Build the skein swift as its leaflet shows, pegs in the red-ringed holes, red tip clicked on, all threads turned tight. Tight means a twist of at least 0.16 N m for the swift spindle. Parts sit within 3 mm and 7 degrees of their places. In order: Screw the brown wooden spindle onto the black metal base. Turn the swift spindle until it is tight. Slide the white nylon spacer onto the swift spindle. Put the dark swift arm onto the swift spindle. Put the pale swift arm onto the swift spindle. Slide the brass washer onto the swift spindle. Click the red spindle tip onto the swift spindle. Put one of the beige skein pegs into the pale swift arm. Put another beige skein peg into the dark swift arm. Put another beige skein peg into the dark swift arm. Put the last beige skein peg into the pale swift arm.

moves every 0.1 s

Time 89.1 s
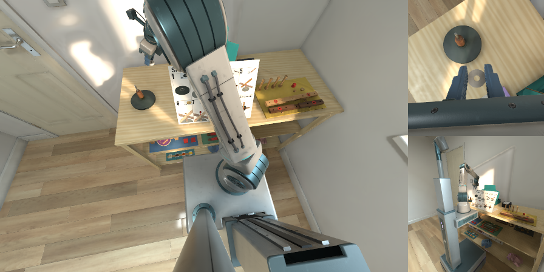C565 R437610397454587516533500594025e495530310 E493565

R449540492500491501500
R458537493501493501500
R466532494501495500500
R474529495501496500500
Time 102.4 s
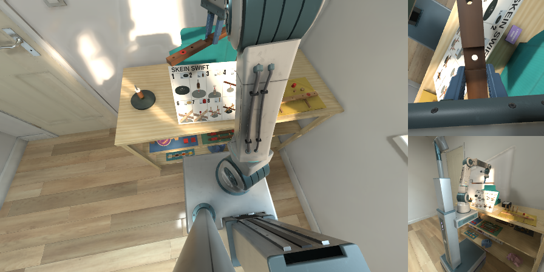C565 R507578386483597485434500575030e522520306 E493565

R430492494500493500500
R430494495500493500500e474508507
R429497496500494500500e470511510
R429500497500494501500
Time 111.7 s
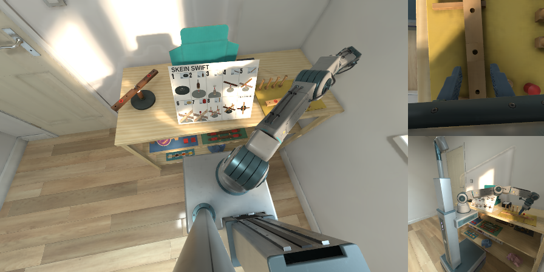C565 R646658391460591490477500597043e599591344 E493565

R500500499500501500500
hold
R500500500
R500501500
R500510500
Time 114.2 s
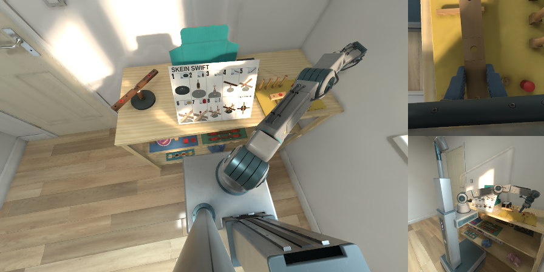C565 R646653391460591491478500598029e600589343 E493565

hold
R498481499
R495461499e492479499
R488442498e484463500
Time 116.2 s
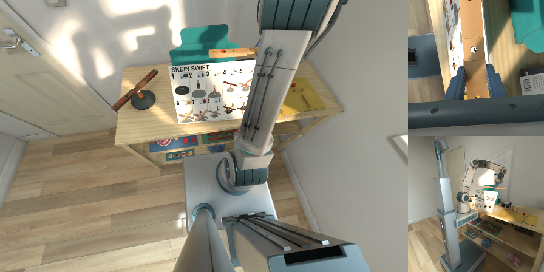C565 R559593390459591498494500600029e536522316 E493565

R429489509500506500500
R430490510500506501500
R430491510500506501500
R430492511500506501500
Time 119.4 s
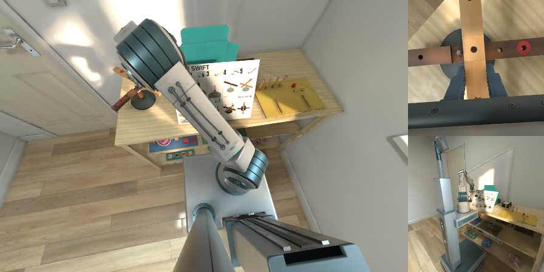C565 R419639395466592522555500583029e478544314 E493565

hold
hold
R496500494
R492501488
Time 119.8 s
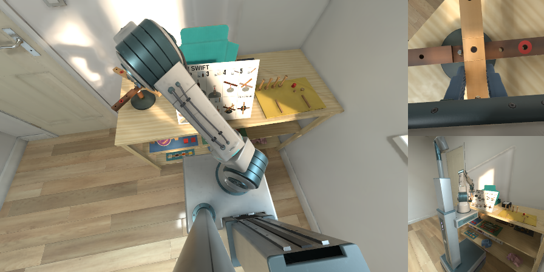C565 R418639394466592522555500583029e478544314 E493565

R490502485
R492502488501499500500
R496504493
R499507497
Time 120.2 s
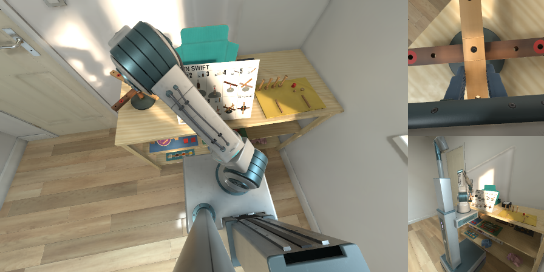C565 R416641390466591523555499584029e477543311 E493565

R500510499
R500510500
R500510499
R500510500
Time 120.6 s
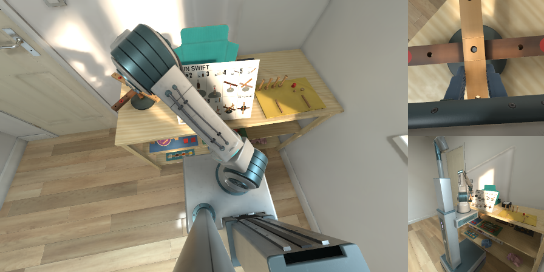C565 R416645390466591523555499584029e476545312 E493565

R500511500
R500509500
R500506500
R500506500499500500500
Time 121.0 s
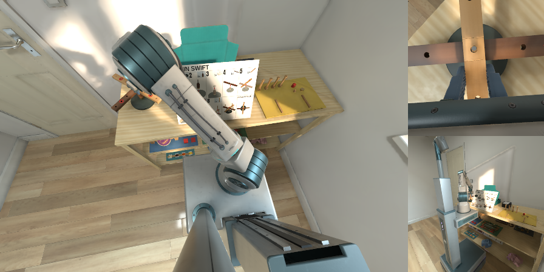C565 R415647390465591523555499584029e475545313 E493565

hold
hold
hold
R500499500
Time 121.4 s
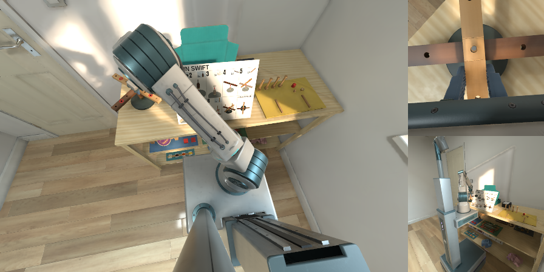C565 R415647390465591523555500584029e476545314 E493565

R500492500
R500484500
R501480500
R503483504
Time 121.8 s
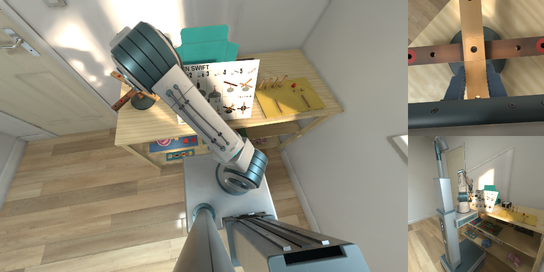C565 R416641390466591522554500584029e476544312 E493565

R506489509
R509494514500501500500
R510497515
R506499510
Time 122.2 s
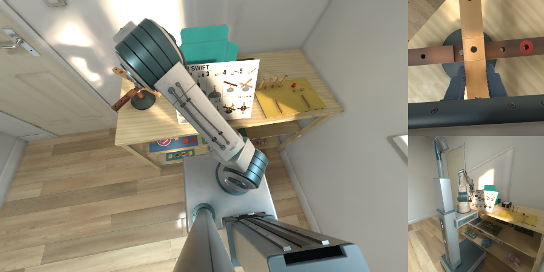C565 R419639395466591522555500583029e478543313 E493565

R502500504
hold
hold
R497500494
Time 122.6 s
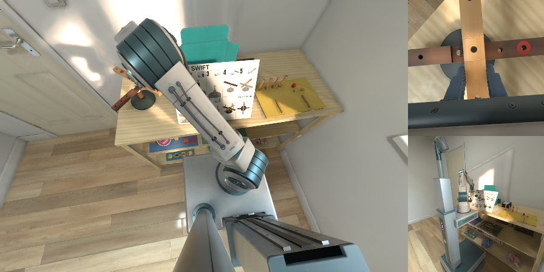C565 R419639395466591522555500583029e478544314 E493565

R493501488
R491502485
R492503488
R496505493
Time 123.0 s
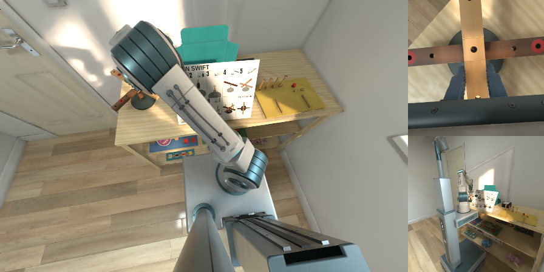C565 R416640390466591523555500583029e477543311 E493565

R498507497500499500500
R500509499
R500510500
R500510500
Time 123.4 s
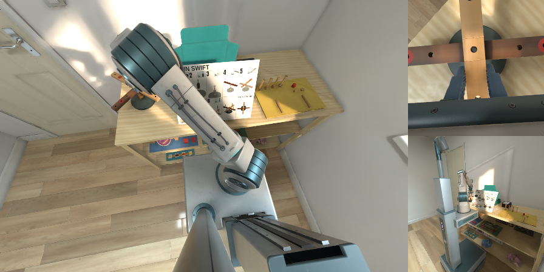C565 R416644390466591522555500584029e476544312 E493565

R500511499
R500510500
R500509500
R500505500
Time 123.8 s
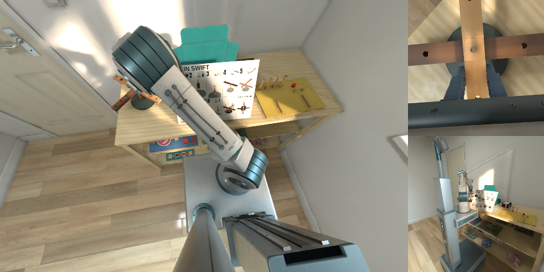C565 R416648390466591522555500584029e475546313 E493565

hold
hold
R500500500500500500513
hold
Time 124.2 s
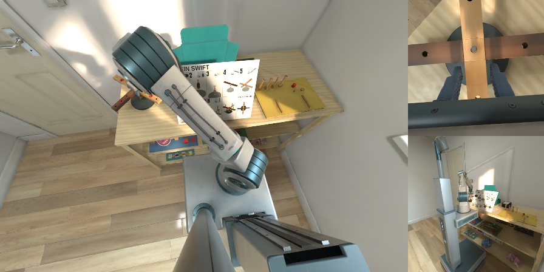C565 R415648390466591522555500584042e475546314 E493565

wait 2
R501498500
R501484500
R502467500
R509449502500501501500
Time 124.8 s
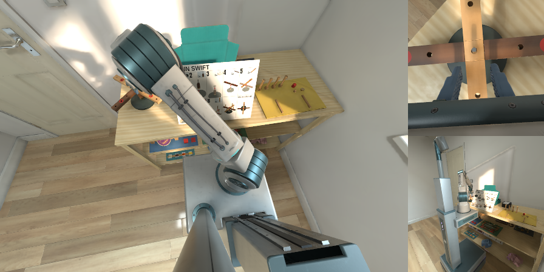C565 R416642390466591522554500584042e477544312 E493565

R519440504500502501497
R532439507501502502500
R542444509501502502500
R552451512501503502500
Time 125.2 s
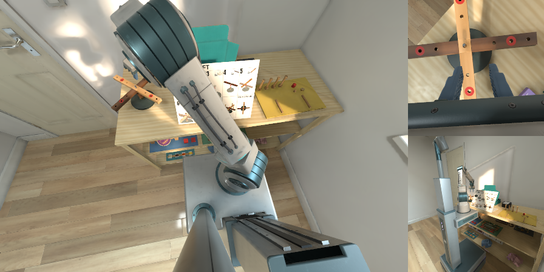C565 R427619392464590524557500582039e488532306 E493565

R556456513501504502500
R559462514502504502500
R561466514502504502500
R565472515502505502500
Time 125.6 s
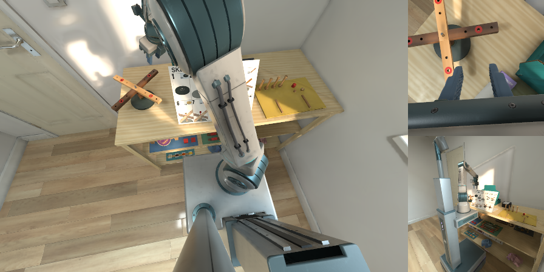C565 R450603397463588528561500579039e503523302 E493565

R567477515501507502500
R568483515501508502500
R569487515501509501500
R571492515501509501500
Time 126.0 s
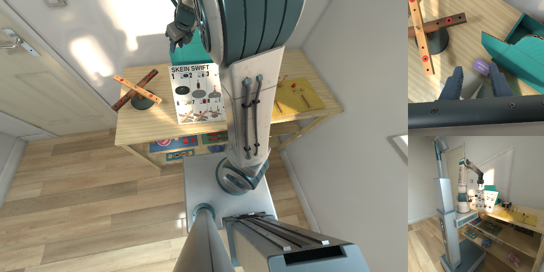C565 R477595403464587534569500573039e515519300 E493565

R572495515501510501500
R572499515501511501500
R571501514501512500500
R571504514500512500500
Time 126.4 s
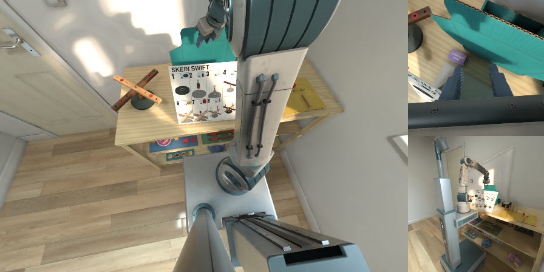C565 R506594408468586540579500562039e522518300 E493565

R571506514500512500500e505503512
R572508515500512500500e503505516
R571509514501513500500
R572510514501513500500
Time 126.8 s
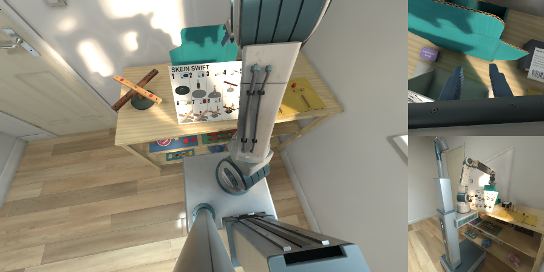C565 R531596413474586545587501549039e525519306 E493565

R572512513500513499500
R571513513500513499500
R570514512500513500500
R571515511501513500500
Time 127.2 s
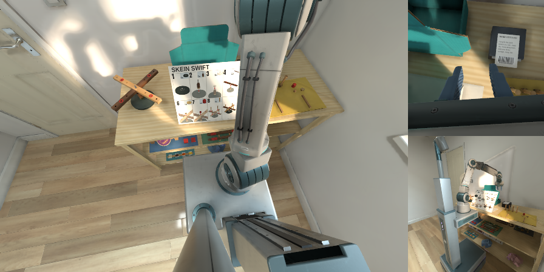C565 R563602418484586549595500531039e529524317 E493565

R571516510501513500500
R571517509501513499500
R570519508500513499500
R570521506500512500500e525524532
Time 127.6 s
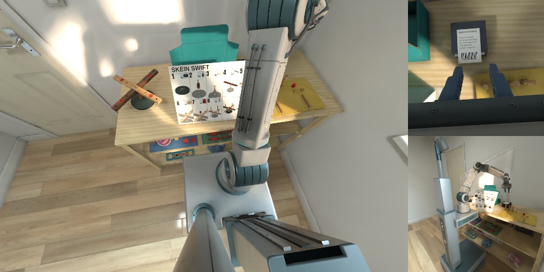C565 R588608421492585551599500516039e538531330 E493565

R569523504501511500500
R569525502501511499500
R567528500501511499500
R565532497502510500500
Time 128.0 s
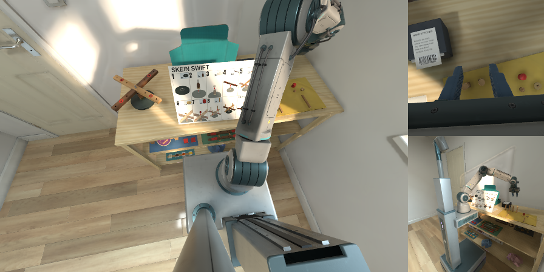C565 R619619422501585552600500499039e551542341 E493565

R562535494502509500500
R559539489502507499500
R555542487502506499500
R552545485502506499500e537533510
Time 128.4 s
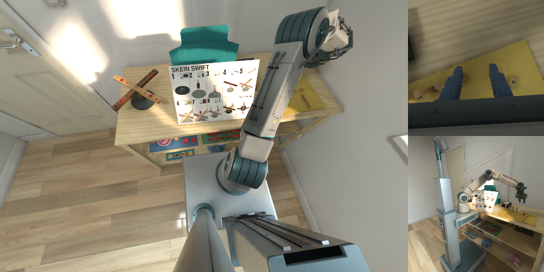C565 R640632419506584554599500489039e567553346 E493565

R549545486501505500500e536535507
R541544488501504500500e534534505
R533540490501504499500
R522534493501503499500
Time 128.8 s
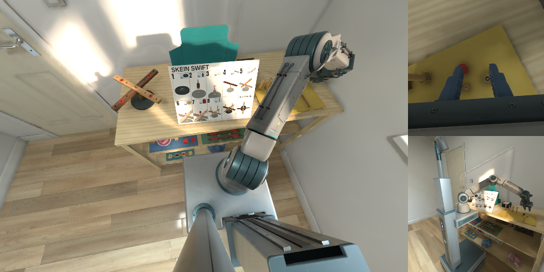C565 R660652413510583554598500482039e580566348 E493565

R512527497
R506515499
hold
hold
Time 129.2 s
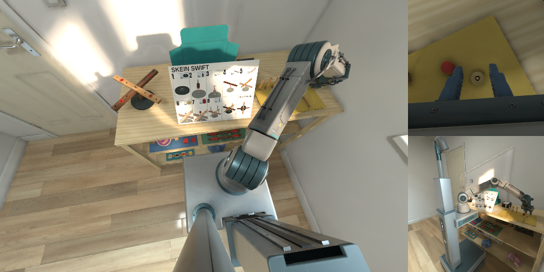C565 R663660412511583555598500481039e584571348 E493565

hold
hold
R500509499
R501517498
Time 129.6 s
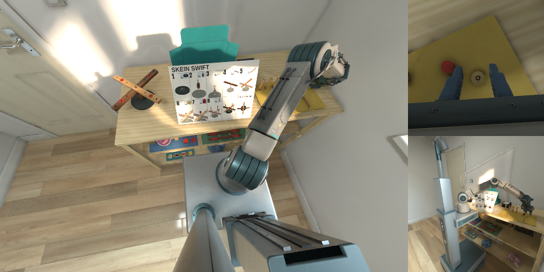C565 R663661411511583555598500481039e584571348 E493565

R501521498
R501515499
R499509500
hold
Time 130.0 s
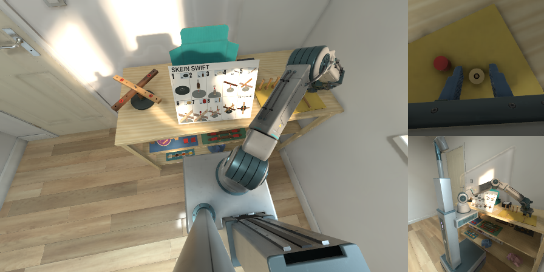C565 R663667411511583555598500481039e586575348 E493565

hold
R500499500500500500461
hold
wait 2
R500498499
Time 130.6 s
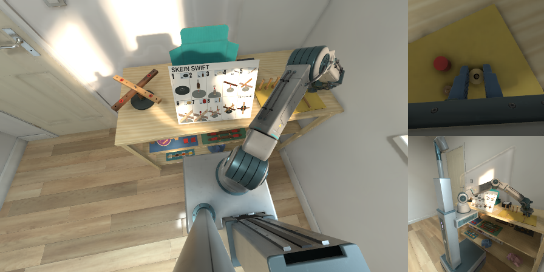C565 R663667411511583555598500481021e586575349 E493565

R500491499
R500481500
R500474500
R499472500
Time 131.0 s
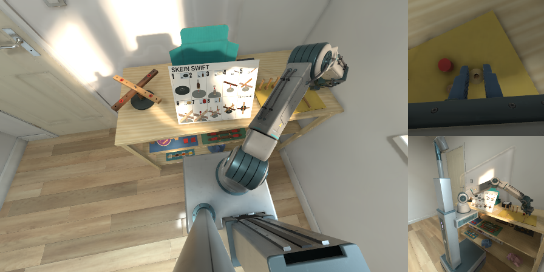C565 R663661411511583555598500481021e585571348 E493565

R500475500
R500481500
R500490500
hold
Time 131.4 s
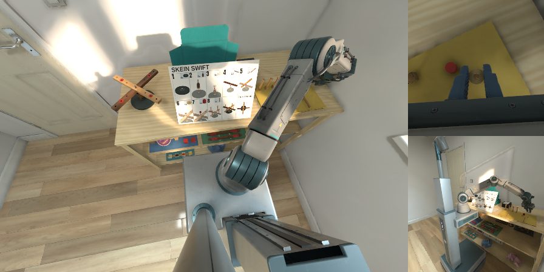C565 R663653411511583555598500481021e583567347 E493565

hold
hold
R494484501e492491500
R486468501500498500500e484481498
R470455503500495500500
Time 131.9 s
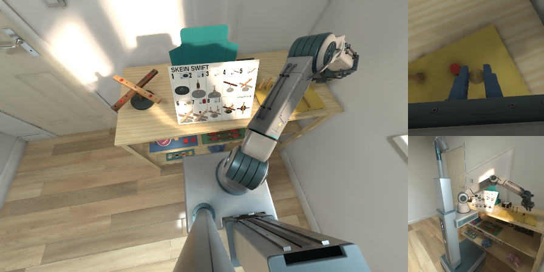C565 R661647411510583555598500481021e580564346 E493565

R457455503500493500500
R446457505500491500500
R440461505500490500500
R437467506500490501500
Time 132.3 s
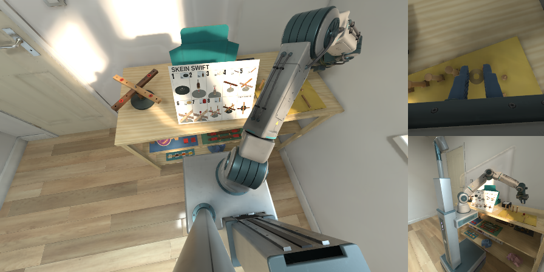C565 R642630413505583556600499493021e566548342 E493565

R436470506499490501500
R435472505499489500500e462473484
R434473505500489500500e463475483
R433475505500489501500
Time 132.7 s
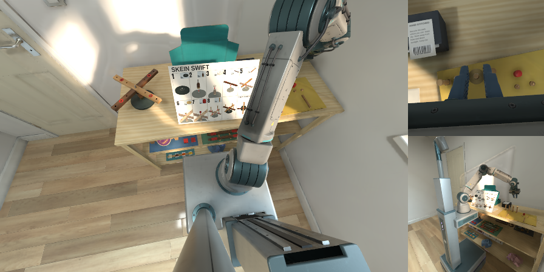C565 R619620416498583556600499505021e551536335 E493565

R433477504500489501500
R433479502499488500500
R432480501499488500500
R431482500500488500500
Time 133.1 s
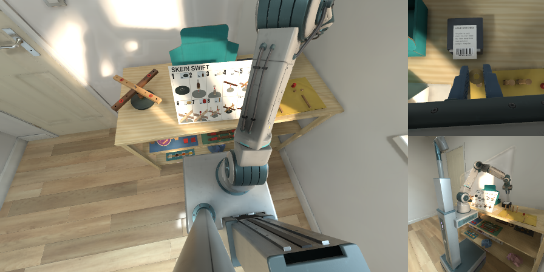C565 R589610417488583554597499522021e539528326 E493565

R431483498500488501500
R431485496500487501500
R431486495500487500500
R430489494500487500500
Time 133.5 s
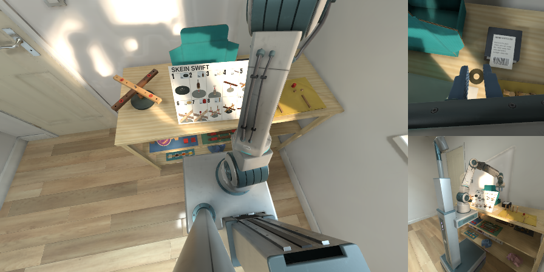C565 R561603417479583552592500539021e532522315 E493565

R429490493499487500500
R430492492499487500500
R430492491500486501500
R430494489500486501500
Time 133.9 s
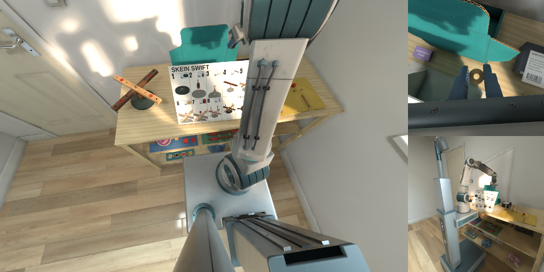C565 R533600414470583547584500555021e528519307 E493565

R431495487500486500500
R431497487500486500500
R430497486500486500500e487499493
R430498486500486501500e485501496
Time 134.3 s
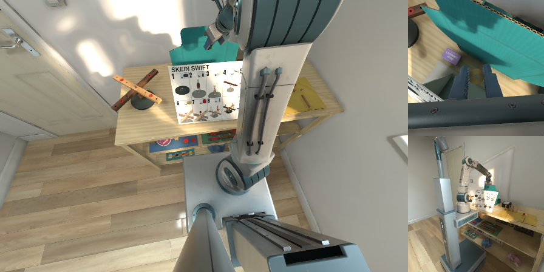C565 R505598409461583540572500570021e524518303 E493565

R430500486500486500500
R431502486500486500500
R431503486500486500500
R431504486500486501500
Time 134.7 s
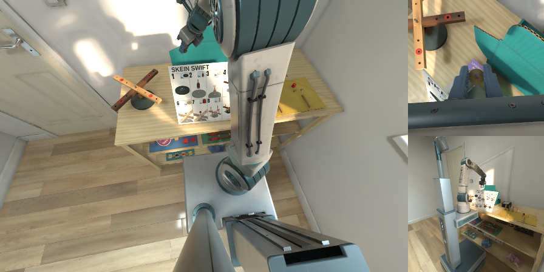C565 R481599404455583533559500581021e518519303 E493565

R431507486500486501500
R432510486500487500500
R432514487500487500500
R434520488500488500500
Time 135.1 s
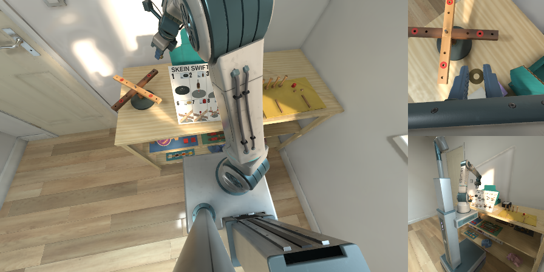C565 R449603399449583523540500591021e508523307 E493565

R437526489500488501500
R442535490500490501500
R448541492500491501500
R457544495501493500500
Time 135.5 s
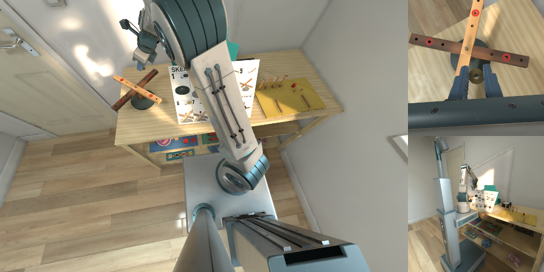C565 R426616395446583515527500596021e496532315 E493565

R466541496501495500500
R475536497500496500500
R482531497500497501500e484517511
R489527499
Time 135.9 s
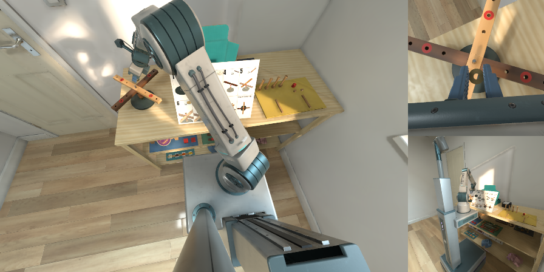C565 R415631394446583511520500598021e488540321 E493565

R493524499
R497515500500500500500
hold
hold
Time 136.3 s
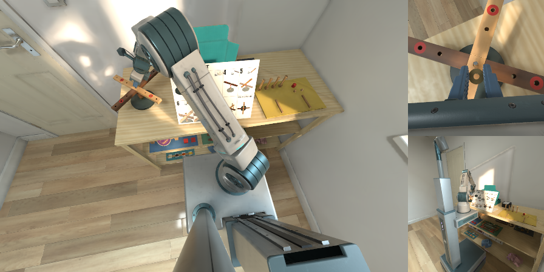C565 R413638393445583511520500598021e486543323 E493565

hold
hold
R494501501
R488502502
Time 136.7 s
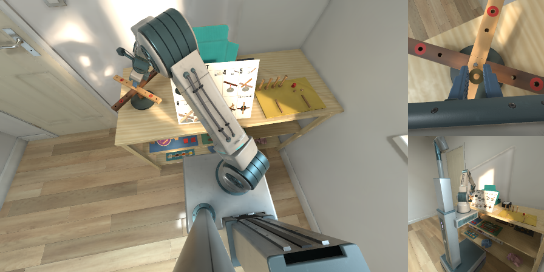C565 R411638394445583511520500598021e485544323 E493565

R485502502
R488502502
R493503501
R497505501
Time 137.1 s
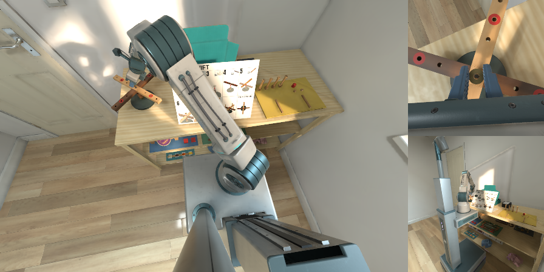C565 R407639394445583511520500598021e482547324 E493565

R499506500
R501507500
R501508500
R501509501
